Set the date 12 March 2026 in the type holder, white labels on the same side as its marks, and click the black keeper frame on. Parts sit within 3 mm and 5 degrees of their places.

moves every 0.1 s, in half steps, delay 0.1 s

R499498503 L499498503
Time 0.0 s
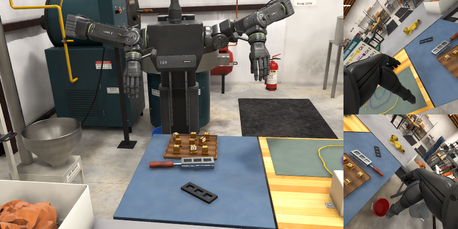C522 R465591544500600500495500400081t513490603i518589604m503590605r489590602l476588586e399534602 L576578540500600500504500600081t513510603i518411604m503411605r489410602l476412586e623526624

hold
Ri501500500r500491501l500498501
Rm501500500r500464495l502480506
Ri502500500m502500500r502446473l505455497
Rr502456456l506448473
Rl504466460
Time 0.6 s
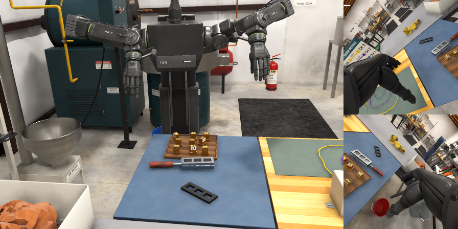C522 R465591544500600500495500400081t513490603i519589604m504590605r489554597l478567591e399534602 L576578540500600500504500600081t513510603i518411604m503411605r489410602l476412586e623526624

hold
Rl500500487
Rr500500498l501500498
Rr500500498l500500498 B501500504
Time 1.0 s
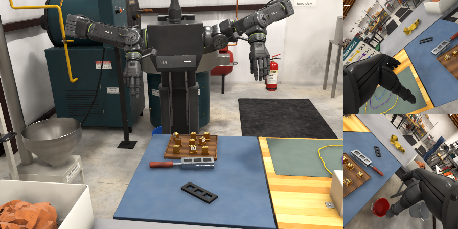C522 R465591544500600500495500400081t513489603i520589604m505590605r491533559l482532552e399534602 L576578540500600500504500600081t513510603i518411604m503411605r489410602l476412586e623526624

B504498513
Rr500500498 B507496527
B511495541
B515494553
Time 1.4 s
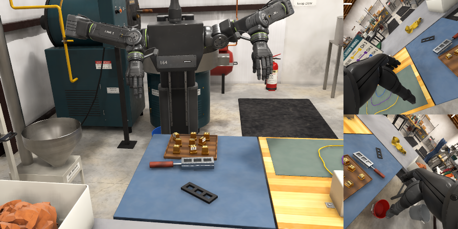C522 R469591541500600500499500400081t513489603i520589604m505590605r491533557l482532551e401534597 L580578541500600500501500600081t513510603i518411604m503411605r489410602l476412586e623526627

Rr500500499 B518493563
B520492571
B521492576
B522492579
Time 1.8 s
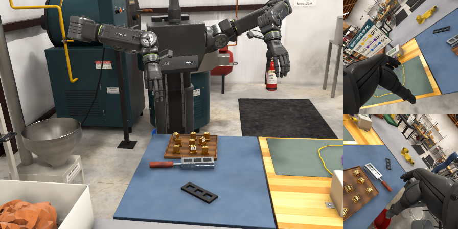C522 R492591528500600500519500402081t513489603i520589604m505590605r491533556l482532550e416534566 L601578551500600500481500598081t513510603i518411604m503411605r489410602l476412586e626526646

B522492579
B521492576
B520492570
B518493562
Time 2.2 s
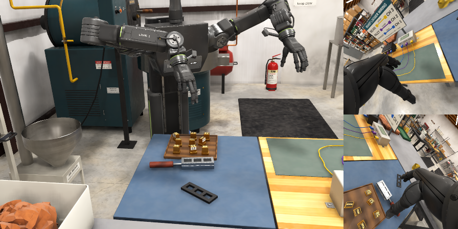C522 R517591520500600500538500408081t513489603i520589604m505590605r491533556l482532550e432534546 L619578564500600500462500592081t513510603i518411604m503411605r489410602l476412586e626526660

B515494553
B511495541
B507497527
B503499513
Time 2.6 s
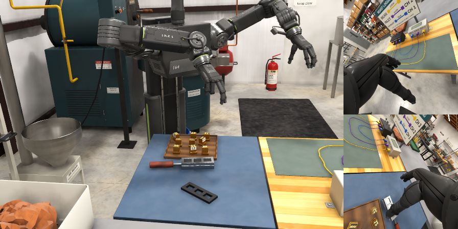C522 R537591517500600500552500415081t513489603i520589604m505590605r491533556l482532550e450534530 L632579577500600500448500585081t513510603i518411604m503411605r489410602l476412586e623526673

hold
hold
R498500501
hold
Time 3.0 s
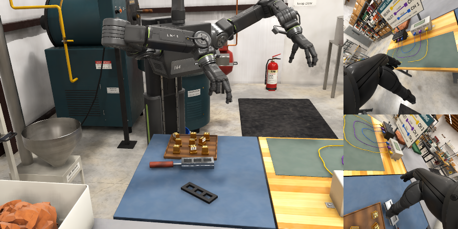C522 R540591518500600500554500416081t513489603i520589604m505590605r491533556l482532550e452534528 L633578579500600500446500584081t513510603i518411604m503411605r489410602l476412586e622526675

hold
hold
hold
R485510512500492500500t500504501i500493501m500496500
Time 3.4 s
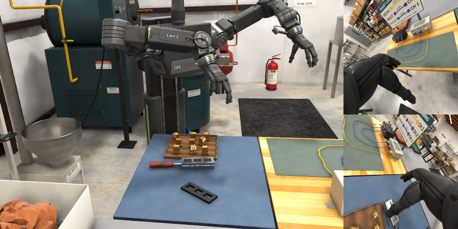C522 R540591518500600500554500416081t513489603i520589604m505590605r491533556l482532550e453534528 L633578579500600500446500584081t513510603i518411604m503411605r489410602l476412586e622526674

R473524523500482500500t500510501i500487501m500490500
R455542539500466500500t500511501i500486501m500488500
R442552548500452500500t500513500i500489500m500488500
R436558555500438500500t500512500i500495500m500488500
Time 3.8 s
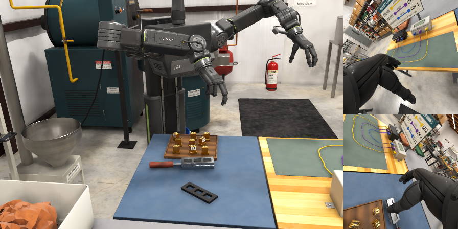C522 R535596522500600500565500424062t513501605i520574606m505578605r491533556l482532550e445538528 L633578579500600500446500584081t513510603i518411604m503411605r489410602l476412586e622526674

R434560556500430500500t500505500i500496500m500495500
R436560557500426500500t500505500i500496500m500495500e408542529
R438560556502426499500t500505500i500498500m500499500
R439556554502426499500t501516499i500494500m500493499r500500498l501501498
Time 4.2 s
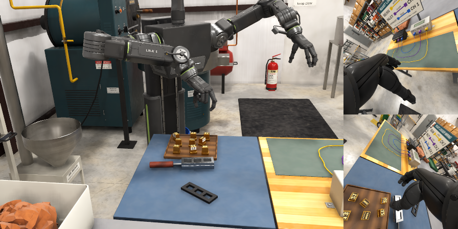C522 R526605530499600499586500450049t513508605i520570606m505571605r491533556l482532550e434544531 L633578579500600500446500584081t513510603i518411604m503411605r489410602l476412586e622526674

R441556553502426499500t500502500i500499500m500499500r500501499l501500500
R440556551502426499500t500498500m500499500e438544535
R439556554502424499500r500500501l500500501
R437558554502424499500
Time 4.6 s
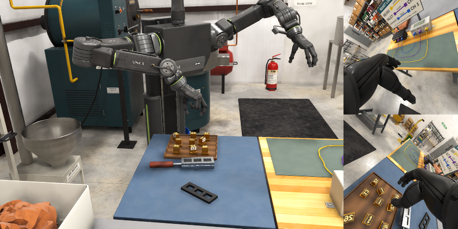C522 R517614538500600500599500487042t513513604i520568606m505568605r491534555l482533550e423550536 L633578579500600500446500584081t513510603i518411604m503411605r489410602l476412586e622527674

R436560555501426497500
R436562555502430499500
R437560554500434500500
R444556550500446500500e478528519 Le501500497
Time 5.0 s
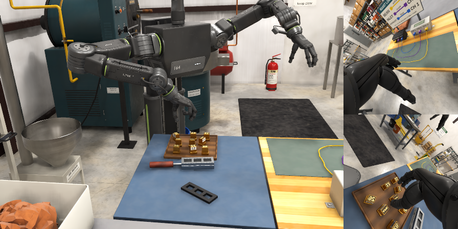C522 R508623546500600500597500526044t513511605i520568606m505568605r492533556l482533550e416556542 L633578579500600500446500584081t513510603i518411604m503411605r489410602l476412586e622527674

R454548541500460500500e485524517
R470536527502476499500
R484524515
hold
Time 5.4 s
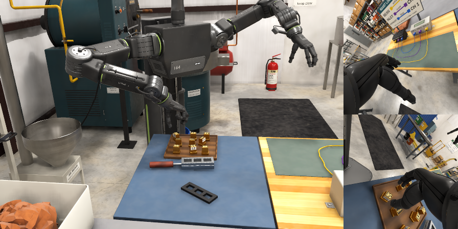C522 R501631552501600500589499546044t513511605i520568606m505568605r492533556l482533550e412560545 L633578579500600500446500584081t513510603i518411604m503411605r489410602l476412586e623527674

R497506503501498502500
hold
hold
hold
